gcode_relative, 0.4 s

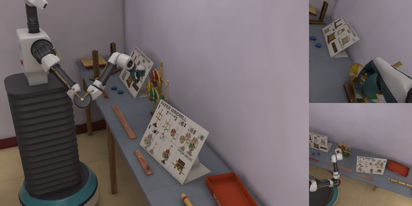R 523 -294 1052, 17 10 -98, 79 57 20, 5, tips 15 32 124, 16 60 125, 6 45 63, -10 43 56, -22 42 51. Base. Camera -218 -2076 1917, 38 80 -47, 90 -43 1

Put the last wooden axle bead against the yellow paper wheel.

G91 G1 X-0.3 Y3.4 Z-13.7 A8.8 B9.2 C-16.3 S0.0
